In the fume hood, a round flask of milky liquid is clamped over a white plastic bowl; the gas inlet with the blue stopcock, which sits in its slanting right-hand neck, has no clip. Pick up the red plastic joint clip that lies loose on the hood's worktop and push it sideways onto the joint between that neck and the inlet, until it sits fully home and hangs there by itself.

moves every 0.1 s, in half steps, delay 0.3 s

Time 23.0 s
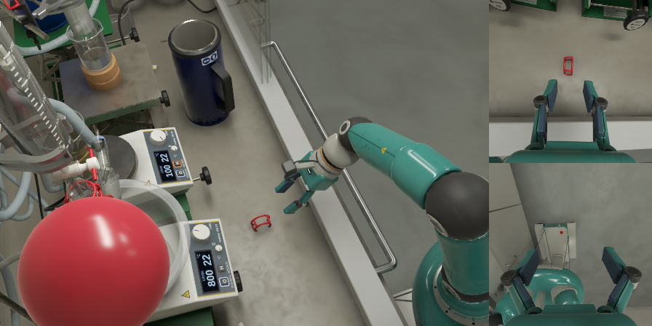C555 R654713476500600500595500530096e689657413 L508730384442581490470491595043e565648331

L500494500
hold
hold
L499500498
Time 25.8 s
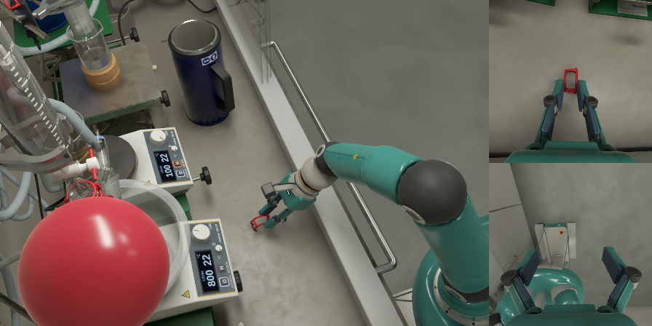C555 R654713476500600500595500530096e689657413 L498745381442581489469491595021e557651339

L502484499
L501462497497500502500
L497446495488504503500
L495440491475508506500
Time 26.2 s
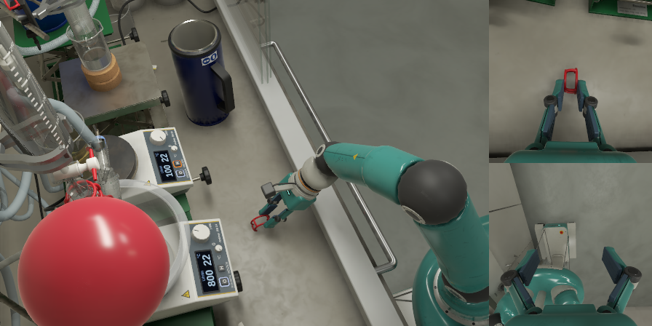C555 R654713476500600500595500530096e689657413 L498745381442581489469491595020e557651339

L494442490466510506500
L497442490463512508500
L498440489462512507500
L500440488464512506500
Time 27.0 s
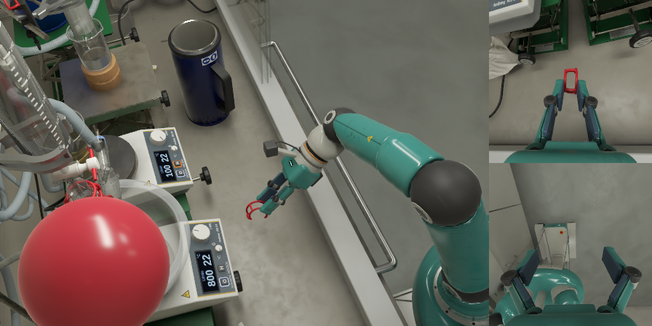C555 R654713476500600500595500530096e689657413 L497721377433567467482529594020e561649337

L498438489463510501500
L496438489462510499500
L494436490462510499500
L490438492464510498500
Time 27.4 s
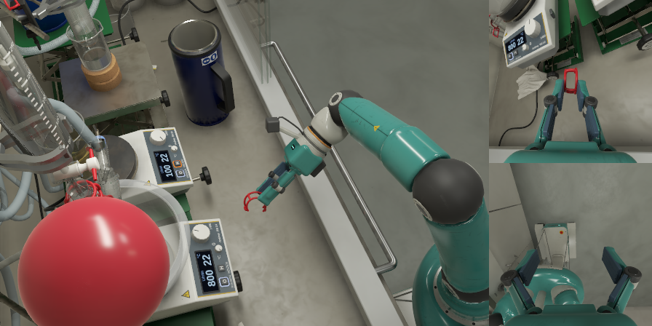C555 R654713476500600500595500530096e689657413 L497707375430556456490554584020e562649338

L486438492462508499500
L483440494461506498500
L479442496461506498500
L475442497462506499500
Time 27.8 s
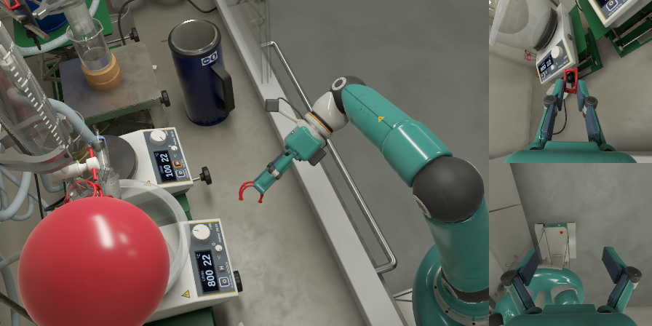C555 R654713476500600500595500530096e689657413 L495694373427543447497575566020e562649338

L467442496462504499500
L463446497462504499500
L458450500461502500500
L454454502461502500500
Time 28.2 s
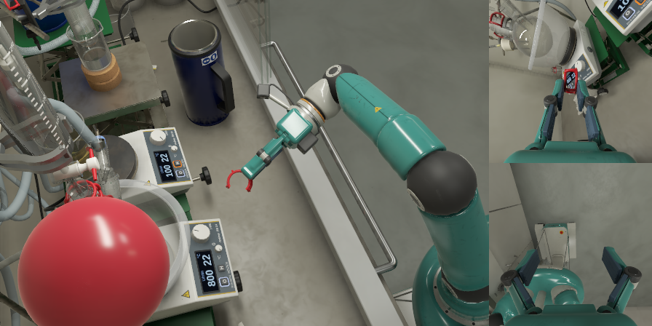C555 R654713476500600500595500530096e689657413 L490681372425528440501591542020e561650342

L450458502462500502500
L445460502462500502500
L448468503465500500500
L457476502472500500500
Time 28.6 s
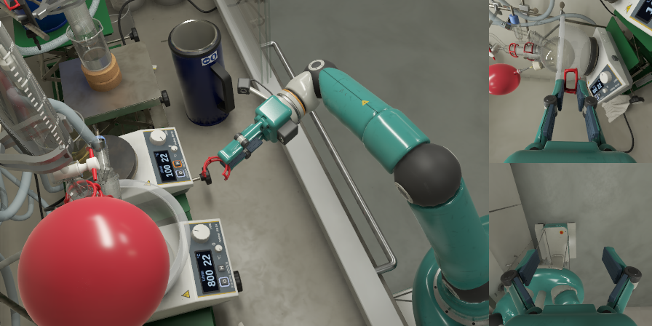C555 R654713476500600500595500530096e689657413 L480671372425510435502599513020e557652347

L472482500482500501500
L488490500491500501500
hold
hold
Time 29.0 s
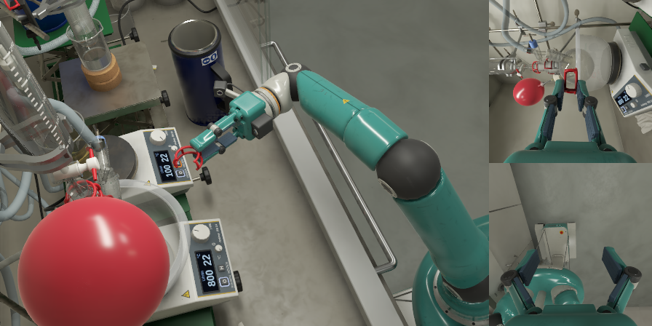C555 R654713476500600500595500530096e689657413 L470665373425494434502599489020e552655352

hold
hold
L481484495491500501500
L460470491479498501500
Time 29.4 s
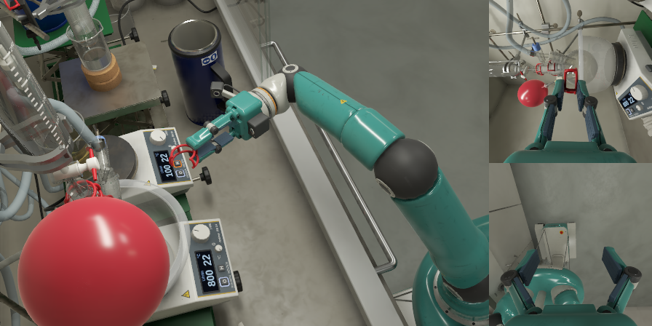C555 R654713476500600500595500530096e689657413 L469664373425492434501599487020e552656353

L445466486474496499500
L438468482471498499500
L433476475468498498500
L435486469470496497500
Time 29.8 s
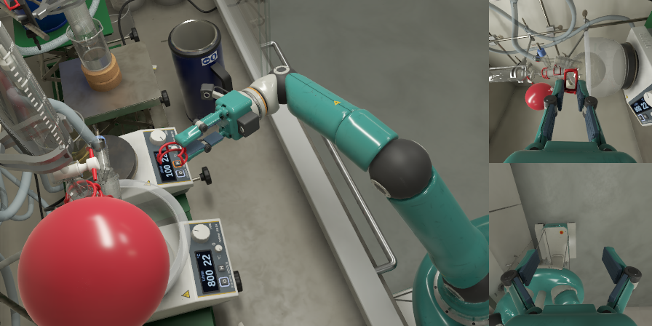C555 R654713476500600500595500530096e689657413 L463660372426486434502597477020e550657354

L448498475477498497500
L467504485486500499500
L486502492493500500500
hold
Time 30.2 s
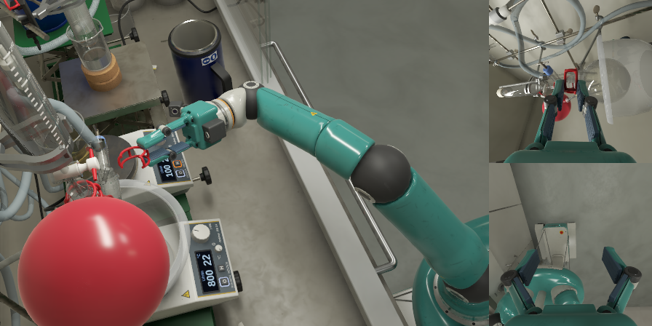C555 R654713476500600500595500530096e689657413 L449656367428473436505590457020e543662355

hold
hold
L498490485
L494482471
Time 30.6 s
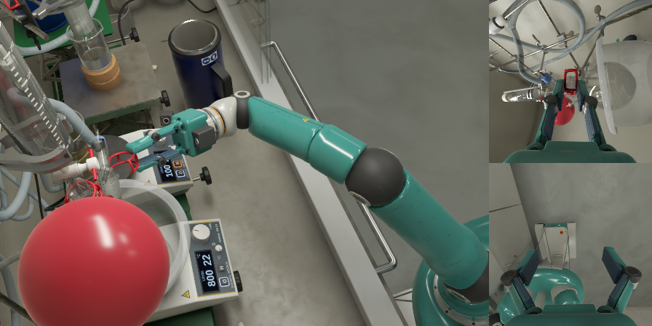C555 R654713476500600500595500530096e689657413 L446657365428470437505588452020e541664355

L494480466
L495480468
L495482473
L494484475
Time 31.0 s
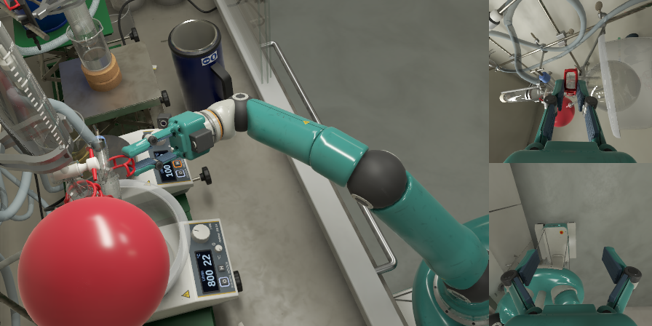C555 R654713476500600500595500530096e689657413 L445655362428470437505588452020e542663353

L496484477
L497484476
L496486477
L497486479
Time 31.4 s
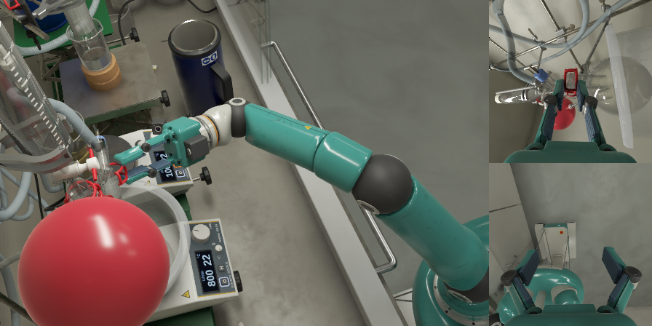C555 R654713476500600500595500530096e689657413 L444652356428470437505588452020e543662349

L497480472
L496478465
L494478464
L494480466
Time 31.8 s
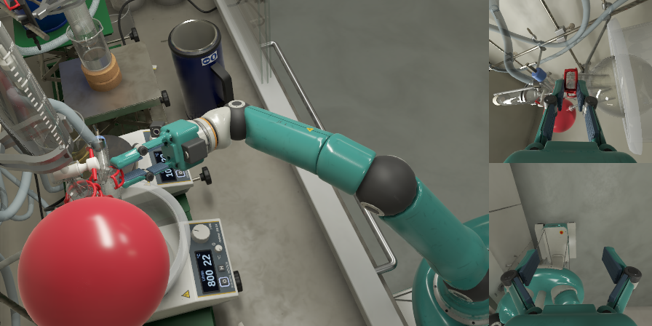C555 R654713477500600500595500530096e689657413 L443651354427471439506588452020e544660347

L497486479
L499494491
L500498500
R501498497 L502502508
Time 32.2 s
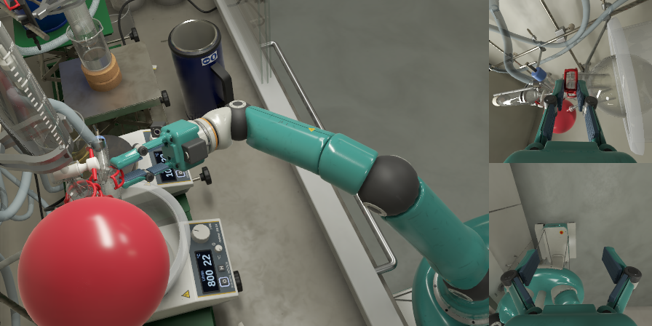C555 R654713477500600500595500530096e689657413 L443650354426472439506588452020e544660347

L503504510
hold
hold
L503504510500500500511
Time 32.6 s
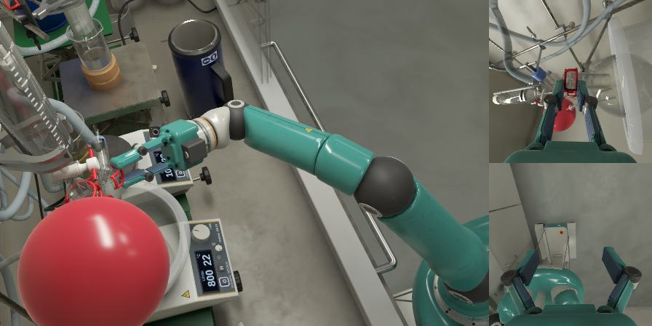C555 R654712475500600500595500530096e689657413 L443650354428470437506588452020e543661348

hold
hold
L503500505
hold
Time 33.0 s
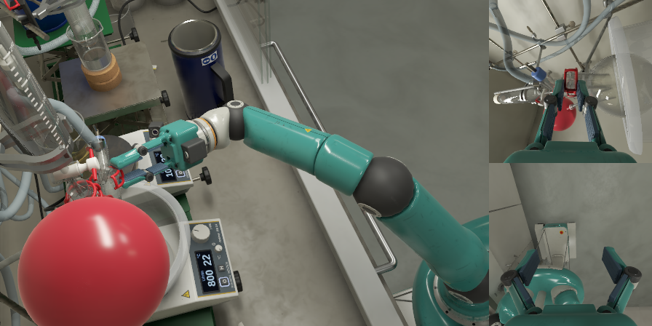C555 R654713476500600500595500530096e689657413 L443650354428470437506587452021e543661348

hold
L505498504
L510498517
L520496537500500500505
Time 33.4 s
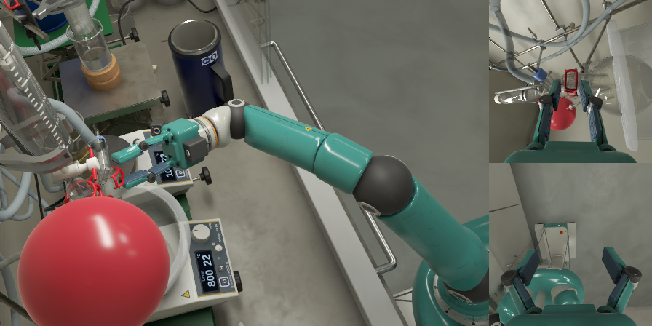C555 R654713476500600500595500530096e689657413 L443651355428470437506588452032e543661349

L529492560
L531490570500500500510
L529492567
L522494548
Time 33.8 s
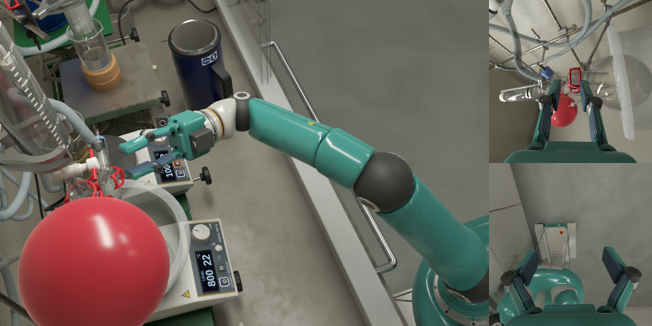C555 R654713476500600500595500530096e689657413 L447651361428470437506588452032e543661350

L510496520
hold
hold
hold
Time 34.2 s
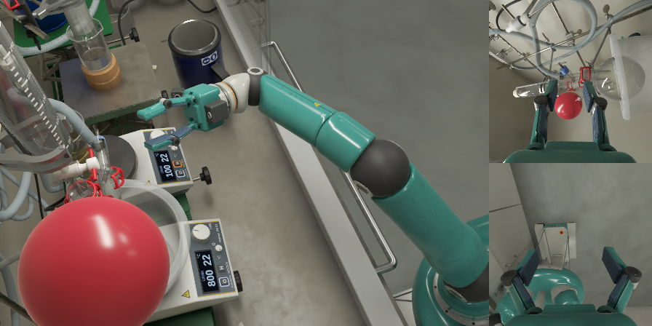C555 R654713476500600500595500530096e689657413 L452650374428471437506588452042e544663358

hold
hold
hold
hold
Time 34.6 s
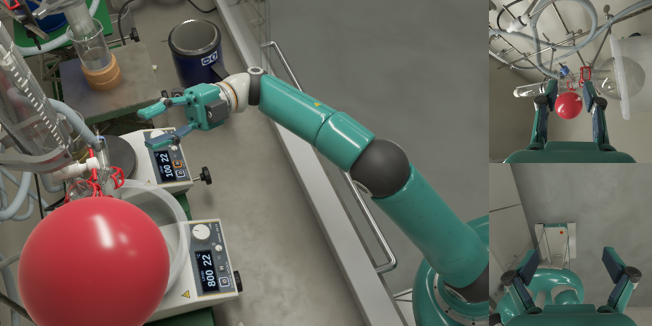C555 R654713476500600500595500530096e689657413 L452650374428470437506587452042e544663358

hold
hold
hold
hold
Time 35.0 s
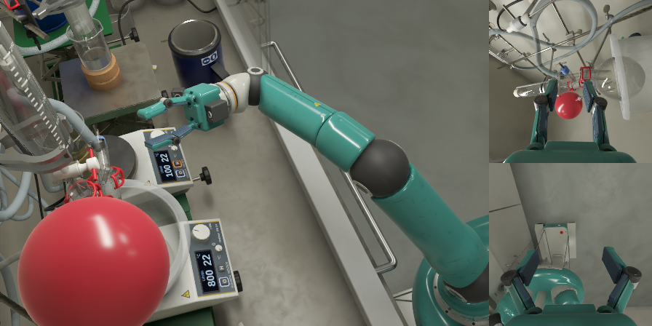C555 R654713476500600500595500530096e689657413 L452650374428470437506587452042e544663358

hold
hold
hold
hold
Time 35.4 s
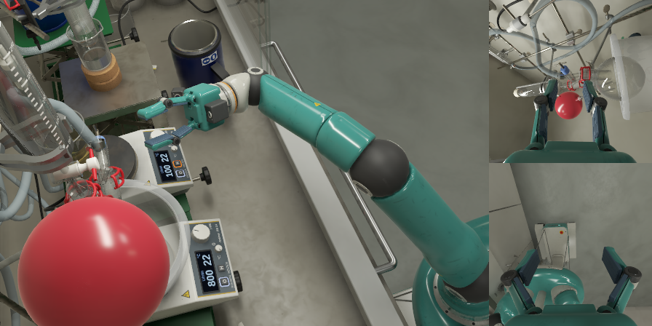C555 R654713476500600500595500530096e689657413 L452650374428470437506587452042e544663358

hold
hold
hold
hold
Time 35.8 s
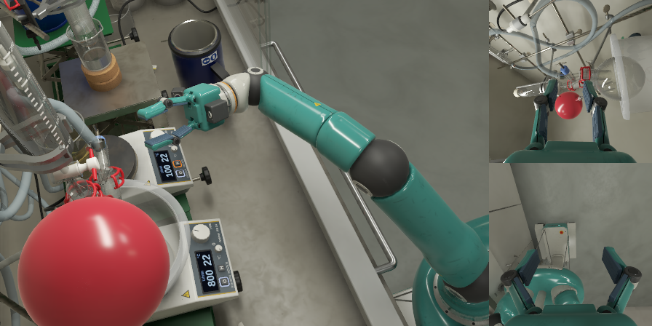C555 R654713476500600500595500530096e689657413 L452650374428470437506588452042e544663358

done
